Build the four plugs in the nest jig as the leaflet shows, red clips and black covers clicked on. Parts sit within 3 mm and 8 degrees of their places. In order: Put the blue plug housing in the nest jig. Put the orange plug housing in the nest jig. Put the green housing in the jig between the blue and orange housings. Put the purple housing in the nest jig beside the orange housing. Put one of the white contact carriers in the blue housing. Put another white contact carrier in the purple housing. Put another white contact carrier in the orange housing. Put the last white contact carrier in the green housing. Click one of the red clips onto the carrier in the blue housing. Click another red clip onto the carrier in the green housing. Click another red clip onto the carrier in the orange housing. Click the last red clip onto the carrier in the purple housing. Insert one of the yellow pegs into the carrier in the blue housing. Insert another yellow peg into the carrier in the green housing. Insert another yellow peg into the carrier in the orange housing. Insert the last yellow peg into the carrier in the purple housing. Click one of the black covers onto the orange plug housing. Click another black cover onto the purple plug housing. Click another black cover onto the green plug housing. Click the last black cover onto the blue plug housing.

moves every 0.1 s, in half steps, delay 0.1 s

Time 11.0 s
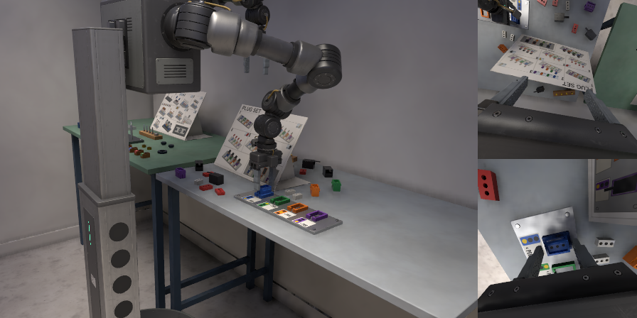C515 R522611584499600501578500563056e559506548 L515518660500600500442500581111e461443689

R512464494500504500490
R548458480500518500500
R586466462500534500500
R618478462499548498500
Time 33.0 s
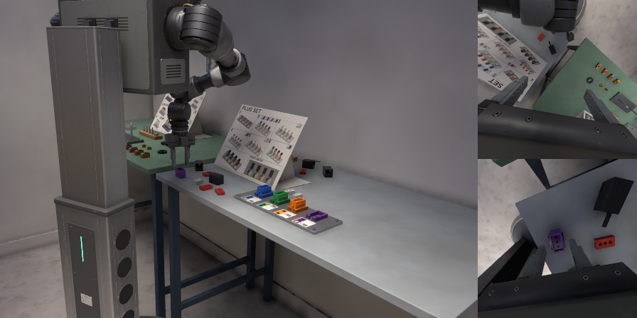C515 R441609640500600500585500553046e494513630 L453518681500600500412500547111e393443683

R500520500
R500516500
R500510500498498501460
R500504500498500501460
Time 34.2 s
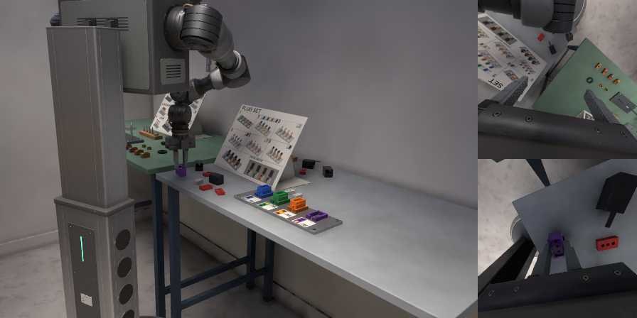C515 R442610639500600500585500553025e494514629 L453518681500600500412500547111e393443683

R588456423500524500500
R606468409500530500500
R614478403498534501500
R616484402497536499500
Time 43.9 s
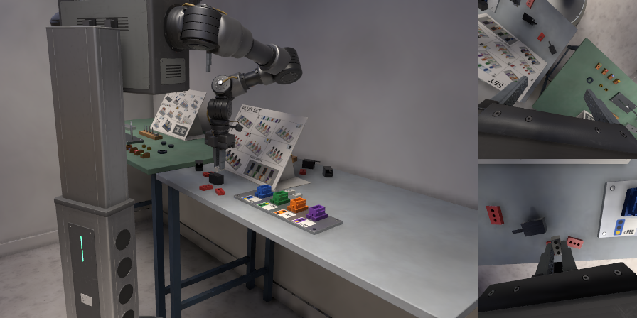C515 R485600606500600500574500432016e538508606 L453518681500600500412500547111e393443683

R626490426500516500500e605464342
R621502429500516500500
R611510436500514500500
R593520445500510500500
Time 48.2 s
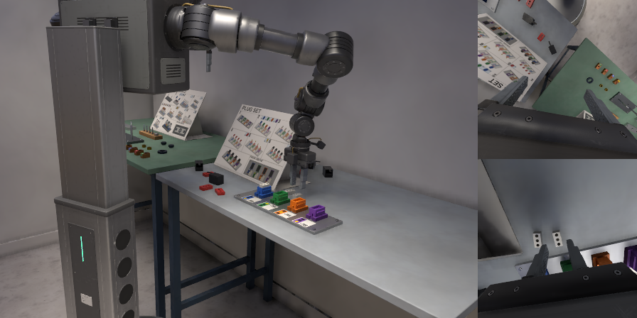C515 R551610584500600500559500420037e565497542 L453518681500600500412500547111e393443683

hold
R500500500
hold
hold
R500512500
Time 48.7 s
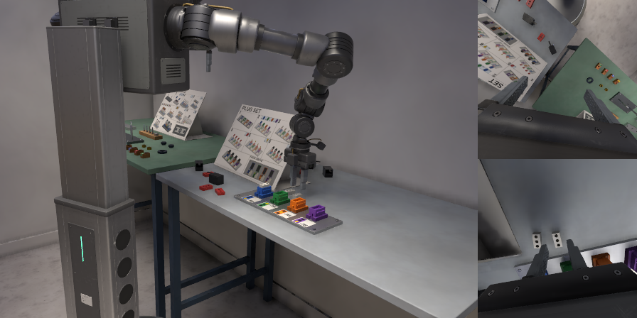C515 R551610584500600500559500420037e565497542 L453518681500600500412500547111e393443683

R500524500
R500534500e497516520
R498534501
R500528500
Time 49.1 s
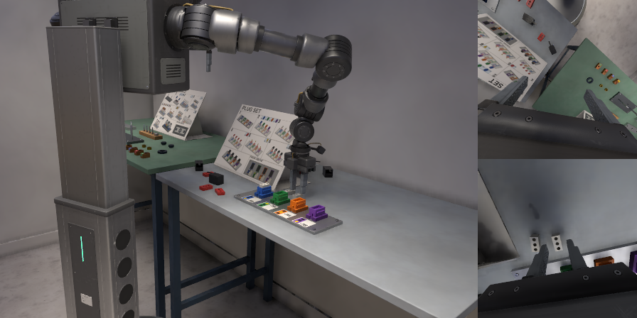C515 R551615584500600500559500420037e564499544 L453518681500600500412500547111e393443683

R499518498500500500464
R500508500
hold
hold
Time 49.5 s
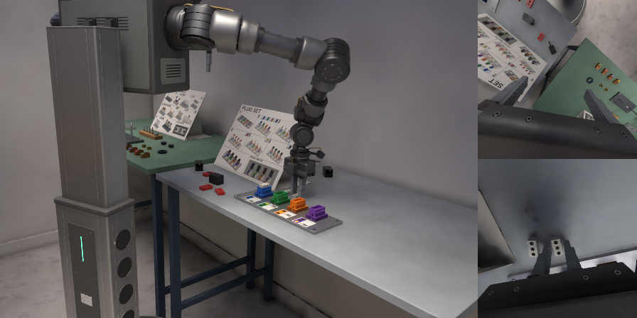C515 R551618584500600500559500420018e564501546 L453518681500600500412500547111e393443683

hold
hold
R499496498
R499476494
R502454483
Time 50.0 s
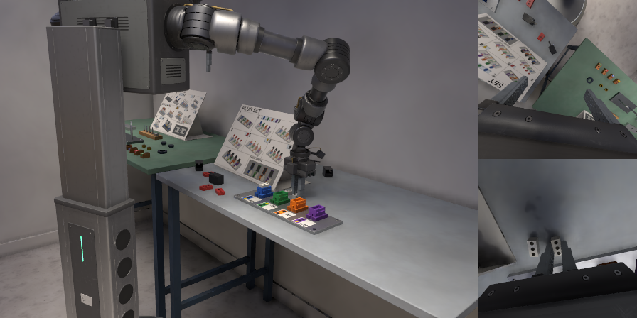C515 R551618584500600500559500420016e564501546 L453518681500600500412500547111e393443683

R510440445500498500500
R517438403
R523446366498496501500
R525458357
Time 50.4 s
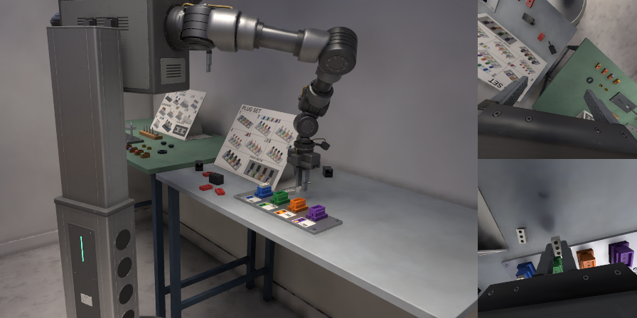C515 R554607572500600500560500420016e565495533 L453518682500600500412500547111e393443683

R524474359500496500500
R521488374
R517500399500498500500
R514510423
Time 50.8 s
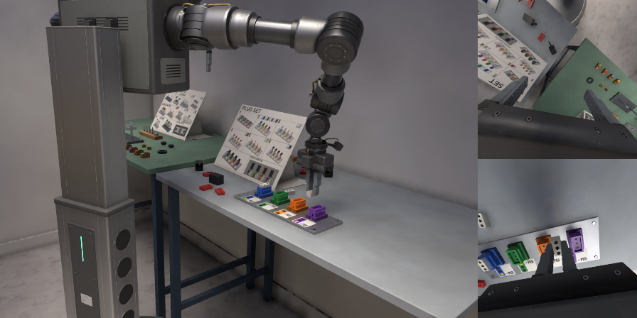C515 R558602546500600500562500422016e559487507 L453518681500600500412500547111e393443683

R510516450
R507518469
R504514487
R500508496
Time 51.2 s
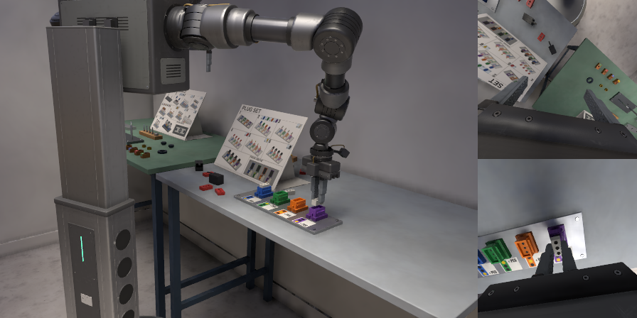C515 R560605537500600500562500422016e556486500 L453518681500600500411500547111e393443683

hold
R498500501
hold
hold
R498504501500498500500
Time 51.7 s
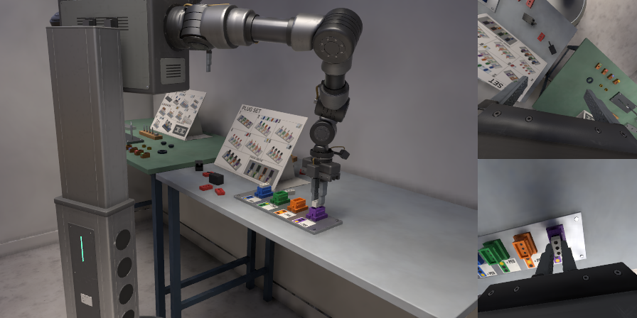C515 R560606537500600500562500422016e556486500 L453518681500600500412500547111e393443683

R499506503
R499508503
R498510501
R497510499
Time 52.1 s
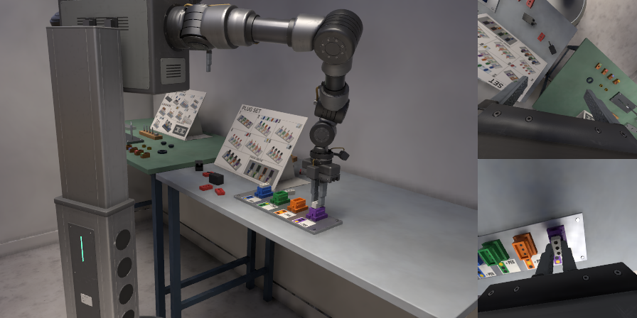C515 R560607537500600500563500422016e556486501 L453518681500600500412500547111e393443683

R499510498
R500508500
R500508500
hold
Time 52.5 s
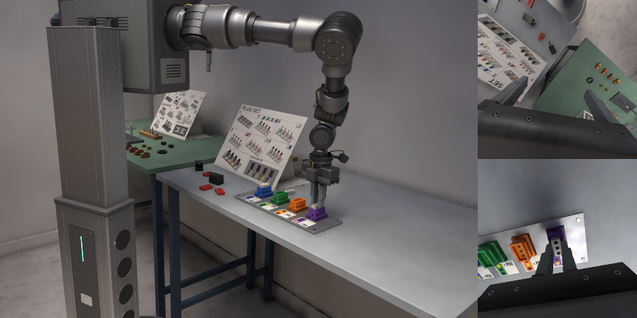C515 R559609537500600500563500422016e557487503 L453518681500600500412500547111e393443683

hold
hold
hold
R500502500500500500513
hold
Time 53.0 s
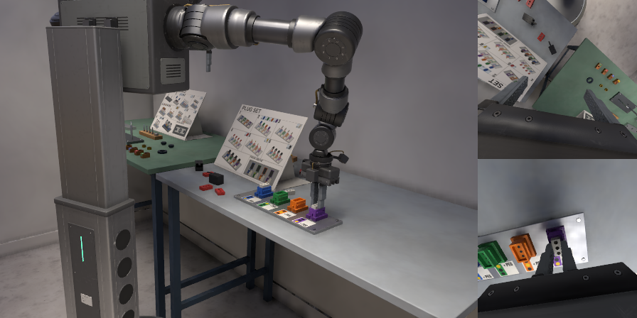C515 R559609537500600500563500422016e557487503 L453518681500600500412500547111e393443683

hold
hold
R498488501
R498470501
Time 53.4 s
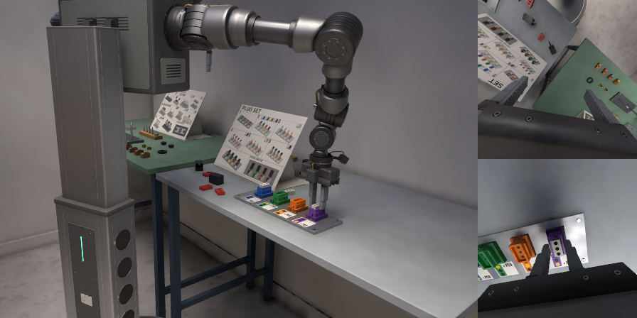C515 R559610537500600500563500422029e557487503 L453518681500600500412500547111e393443683

R500438500
R500404500
R500378500
R500364500500502500500e455474431
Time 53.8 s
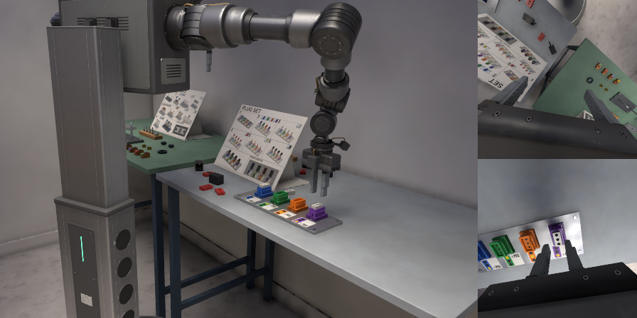C515 R559596537500600500563500422029e553483496 L453518681500600500412500547111e393443683

R500360500e457480439
R499356498e465472455 Le500498500
R501356497499502503500e474452471
R500356496e480434488
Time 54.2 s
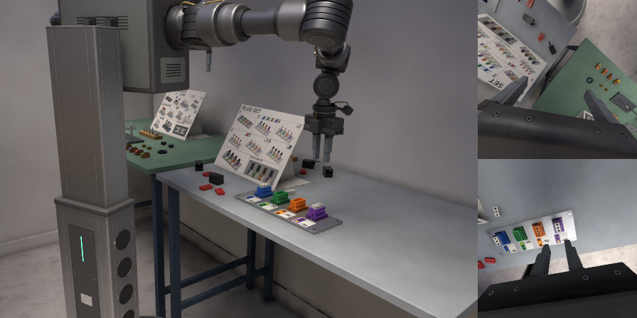C515 R560569537501600501562500422029e545478484 L453518681500600500411500547111e393442683

R501360497498504501500e481422494
R500362496e478410496
R501378493e472404499
R503400487499502503500e469406500
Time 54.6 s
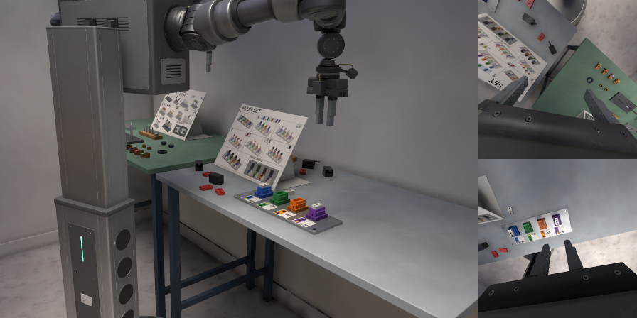C515 R560543536501600500561500420029e540464481 L453518681500600500412500547111e393443683

R504440487e474428502
R505482488e483458502
R503516492e493478504
R502532495e499484507
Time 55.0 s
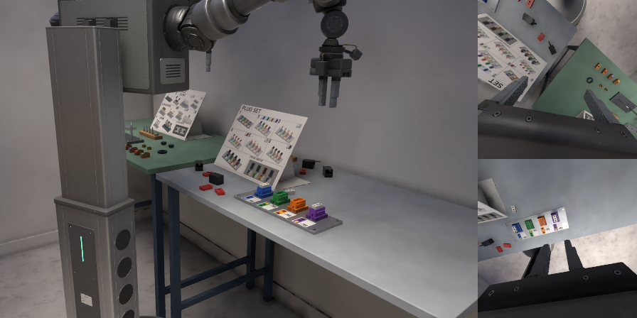C515 R560533534500600500560500420029e535450481 L453518681500600500412500547111e393442683

R502532499e502480512
R500522500e501484511
Re498488505
hold
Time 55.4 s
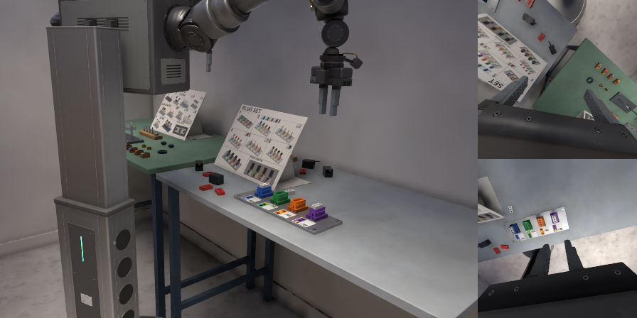C515 R561538533499600500560500420029e536447483 L453518681500600500411500547111e393443683

hold
hold
hold
hold
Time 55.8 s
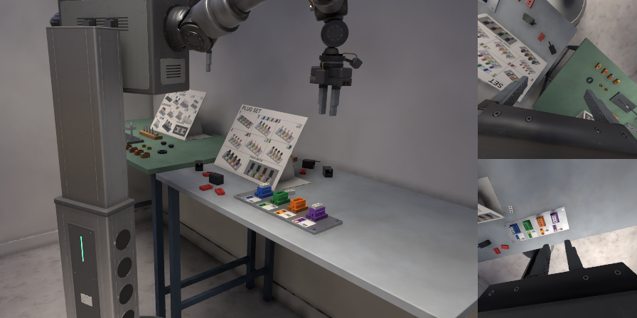C515 R561538533499600500560500420029e535446483 L453518681500600500411500547111e393443683

R500500500 B500500496
B500500489
B500500479
B500500471
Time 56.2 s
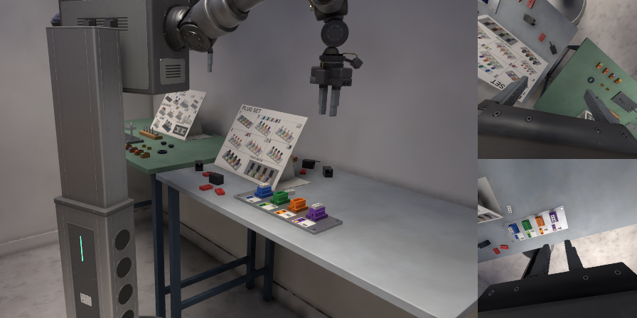C515 R560538531499600500558500419029e535446481 L455518681500600500412500548111e394443683

R500502496 L503498496 B500500463
B500500456
B500500448
R499498498 L500500500 B500500442
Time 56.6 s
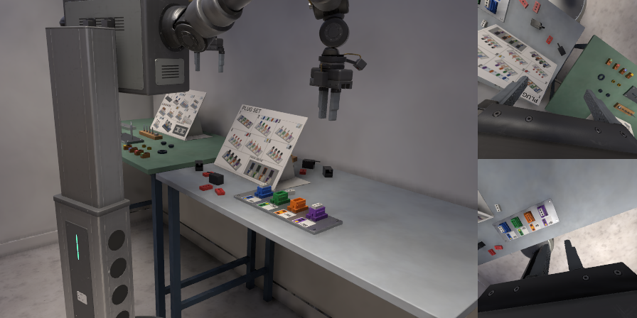C515 R556539513499600500549500413029e526446468 L469518674500600500419500558111e407443683

B500500436
R499500498500502500500 L501500497 B500500431
R499500498 B500500425
B500500421
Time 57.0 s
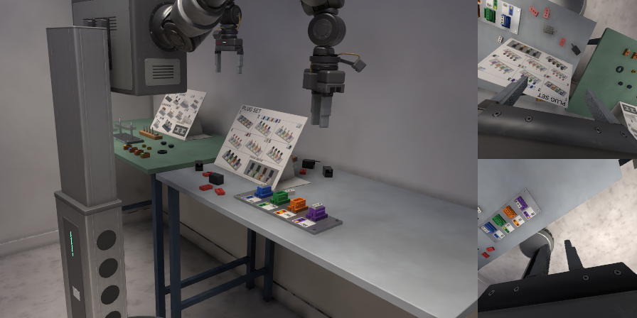C515 R544538485499600500531500405029e507446448 L490518659500600500431500572111e430443681

B500500418
R497500499 B500500416
B500500415
B500500414
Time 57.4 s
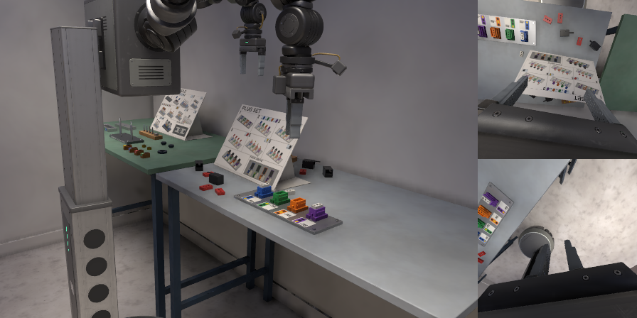C515 R523539453499600500507500400029e478446427 L512518636500600500450500587111e458443671

B500500414
B500500415
B500500417
B500500419
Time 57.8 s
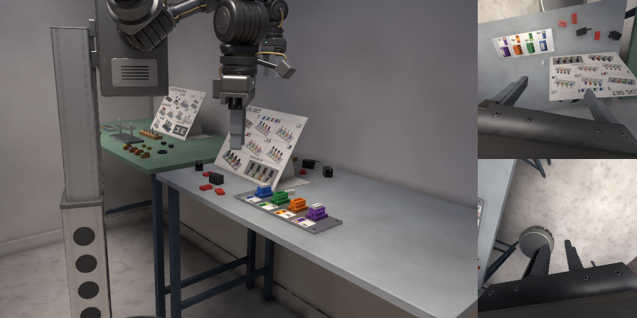C515 R493539428499600501482501402029e443446413 L528518607500600500473500596111e485443655

B501500422
B501500428
B500500433
B500500439
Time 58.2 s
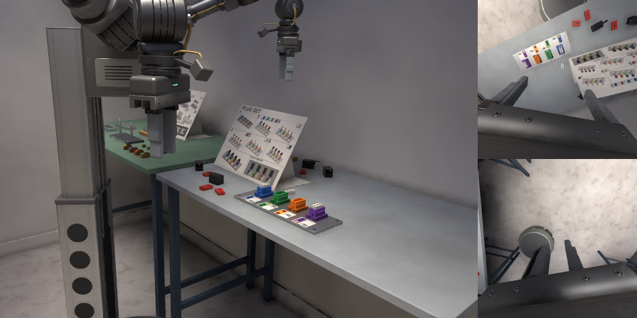C515 R463539412500600501461501408029e410446408 L536518579500600500495500600111e505443634

R501498502 B500500445
L499500503 B500500452
B500500460
B500500467
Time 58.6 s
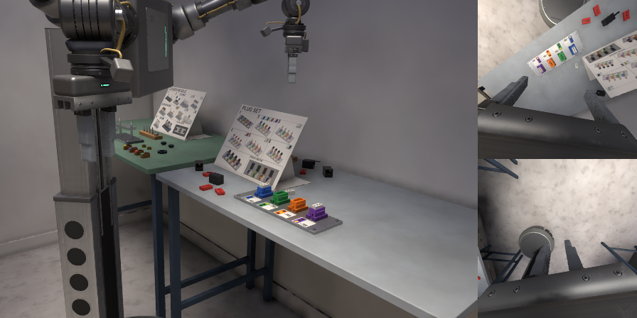C515 R439539405500600501447501415029e386446410 L537518559500600500510500599111e516443617

L502500504 B500500476
B500500484
R504498503 L500500504 B500500492
hold
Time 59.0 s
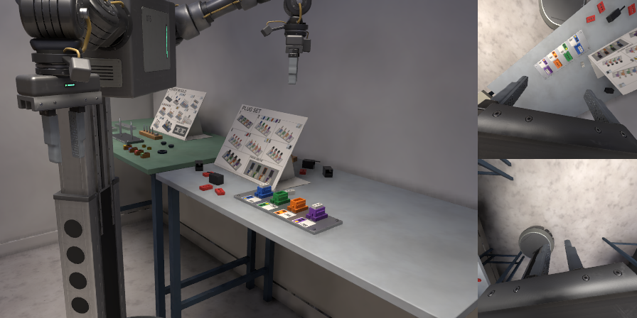C515 R429538403500600501442501419029e374446411 L537518551500600500517500599111e520443609

hold
L501500502
R500500500
hold
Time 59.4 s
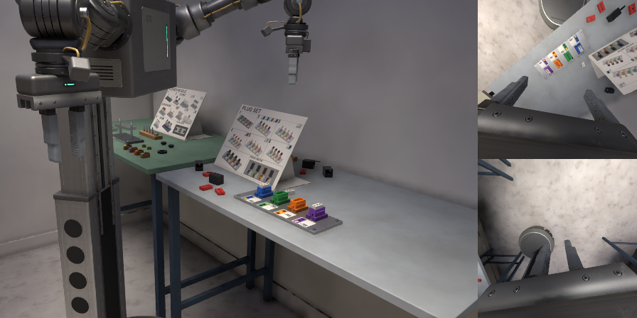C515 R430538403500600501442500419029e374446411 L537518551500600500517500599111e520443609

hold
L502520512500504500460e502502512
L504546525500510500460e505504522
L509584547500518500460e509514538
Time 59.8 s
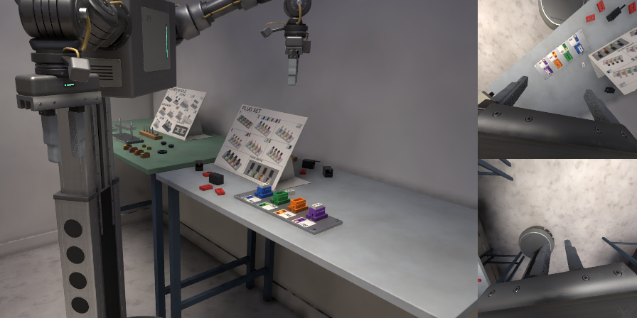C515 R430538403500600501442501419029e374446411 L537520552500600500519500598111e520443609

L512610562500528500460e517536550
L514628574500538500465e525560557
L514634576498544501500e529580560
L514636576498548501500e525590561
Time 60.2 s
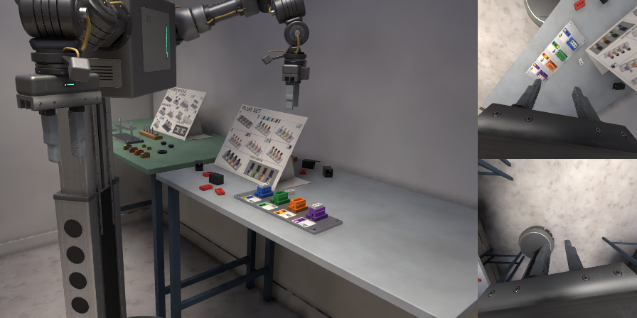C515 R430538403500600501442500419029e374446411 L540541563500600500538500593056e523449617

L512638575500550500500e519588553
L512636575499550498500
L512636575499550498500
L512638575500548500500
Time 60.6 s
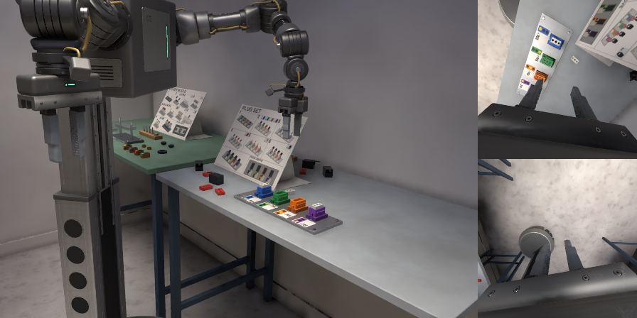C515 R430538403500600501442500419029e374446411 L542567578500600500566500575056e527465628

L513634570500546500500
L512628563499540498500
L510620554499534498500e493594526
L507602539501524497500e489586522
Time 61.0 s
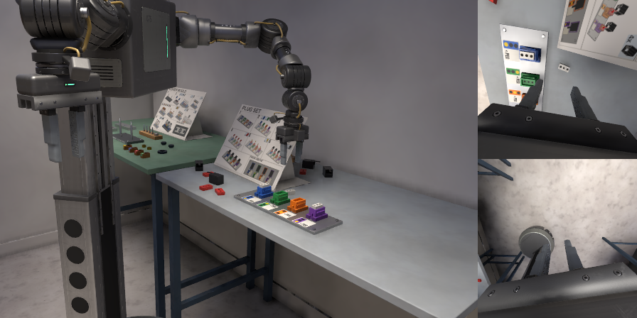C515 R430538403500600501442500419029e374446411 L545593591499600500585501553056e528483635

L505584527499518498500e488574515
L504558516499510498500e489554510
L501542511500506500500e493540504
L501522502e496522500
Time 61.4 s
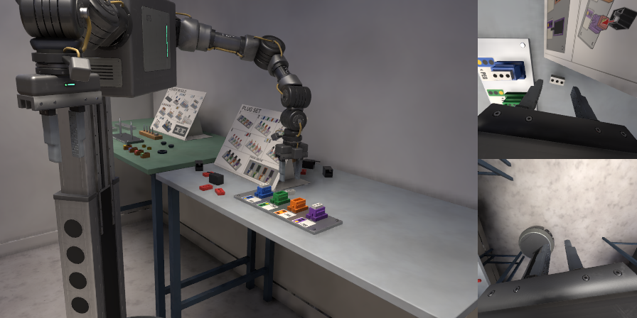C515 R430538403500600501442500419029e374446411 L545608596500600500590500544056e526497638

L500512500
hold
hold
hold
L502512495502504499500
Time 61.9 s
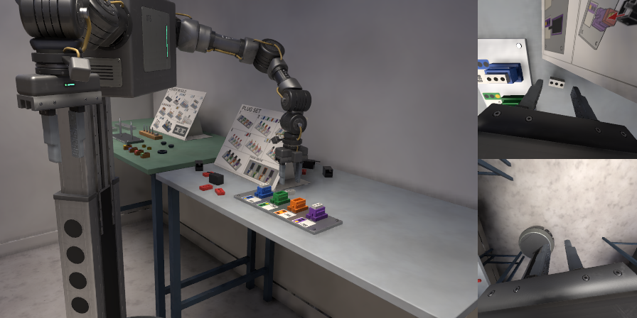C515 R430538403500600501442500419029e374446411 L546610596500600500590500543056e525500637

L503524492502506499500
L503534492
L503534496
L502528499
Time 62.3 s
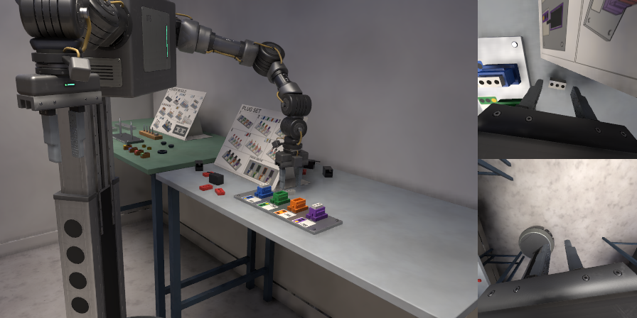C515 R430538403500600501442500419029e374446411 L546615595500600501591500541056e525503635

L498520501
hold
hold
hold
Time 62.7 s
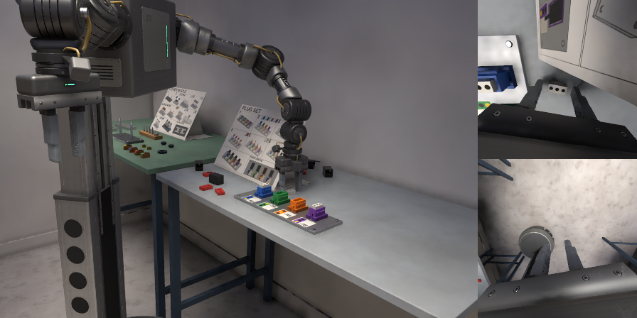C515 R430538403500600501442500419029e374446411 L546618595500600501591500541056e524506633

L500500500500500500460
L500500500500500500460
L500500500500500500460
L500500500500500500460
L500500500500500500466
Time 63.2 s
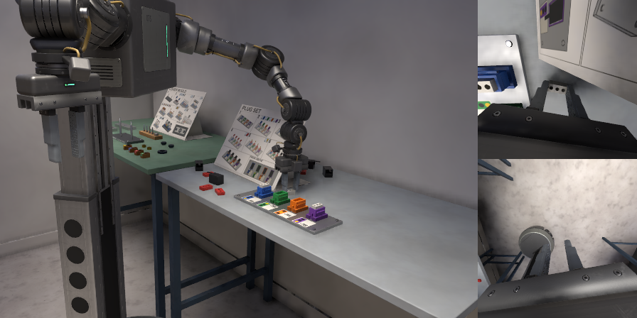C515 R430538403500600501442500419029e374446411 L546618595500600501591500541035e524506633

hold
L499488498
L499466494
L501446472499494498500
L502436438500486500500
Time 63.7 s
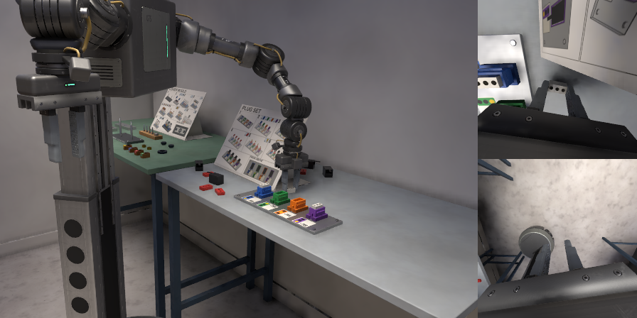C515 R430538403500600501442500419029e374446411 L546614594500600501591499541034e525505634

L503442406500480500500e515472434
L504452385500478500500e512480410
L502468382500478500500e507492400
L503480384500480500500
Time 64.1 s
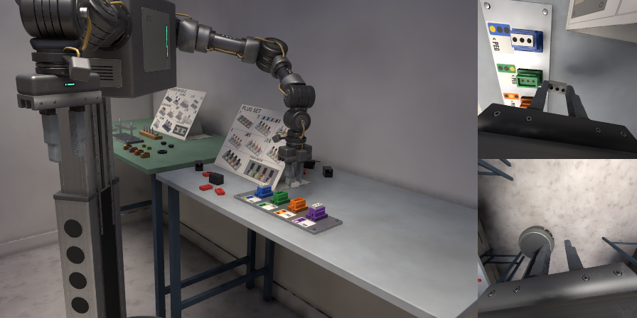C515 R430538403500600501442500419029e374446411 L547604576501600500585499552034e527499624

L501494398500482500500
L502504416500486500500
L502512438500490500500
L499516460
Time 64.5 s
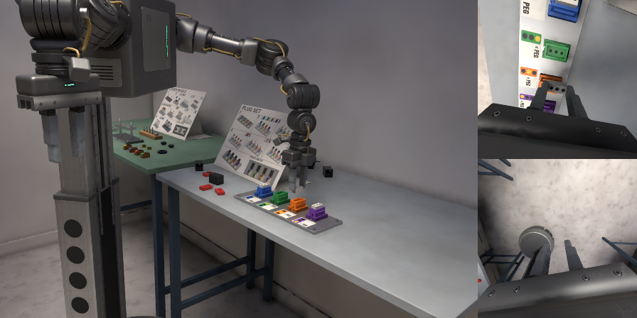C515 R430538403500600501442500419029e374446411 L547603557500600501579499561034e526501606

L501516479499498498500
L503512492
L502508499
hold
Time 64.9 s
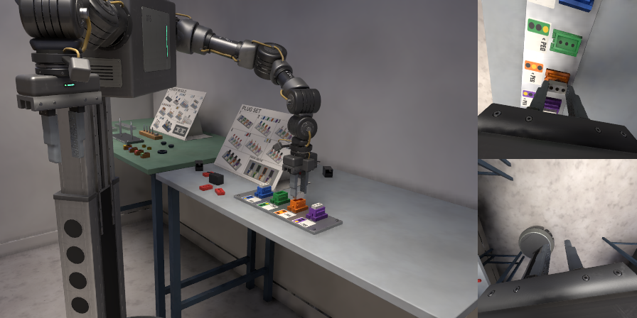C515 R430538403500600501442500419029e374446411 L547606553501600500578499563034e524504600

hold
hold
L499500498501500502500
L496504497
L497508499499502503500
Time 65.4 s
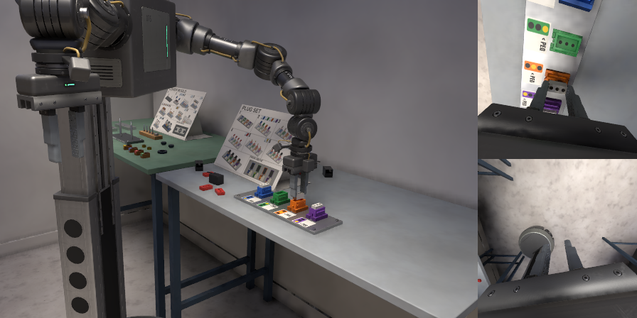C515 R430538403500600501442500419029e374446411 L547606553501600500578499563034e524504599

L498510501
L501510502
L500510500
L500510500
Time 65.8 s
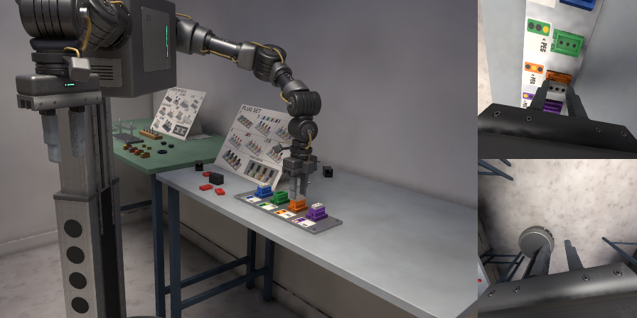C515 R430538403500600501442500419029e374446411 L547608553499600500578501562034e523506598

L500508500
L500504500
hold
hold
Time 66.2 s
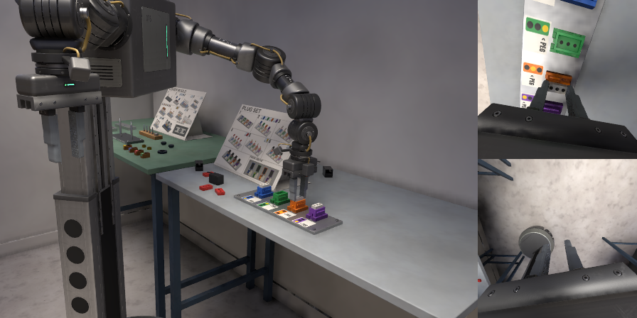C515 R430538403500600501442500419029e374446411 L547609553499600500578500562034e523507598

L500502500500500500513
hold
hold
hold
